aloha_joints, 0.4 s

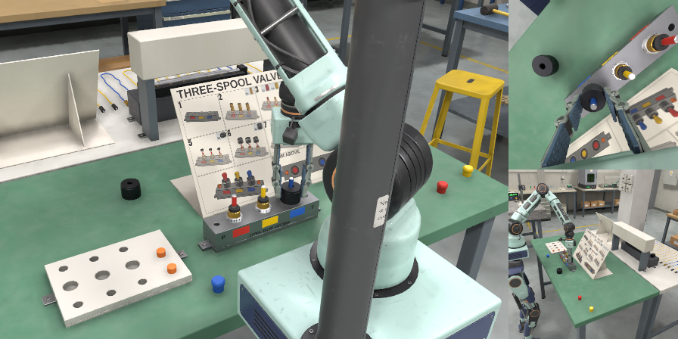R joints -21 46 -53 120 56 43 139, 418 -155 85, 0 0 -100, 46 89 0, 44. Torso joints 445. Base. Camera -368 431 695, 73 -46 -50, -52 -86 2
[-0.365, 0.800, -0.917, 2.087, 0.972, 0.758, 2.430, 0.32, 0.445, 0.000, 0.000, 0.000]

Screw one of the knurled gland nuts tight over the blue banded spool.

[-0.374, 0.808, -0.931, 2.090, 0.994, 0.770, 2.508, 0.25, 0.445, 0.000, 0.000, 0.000]
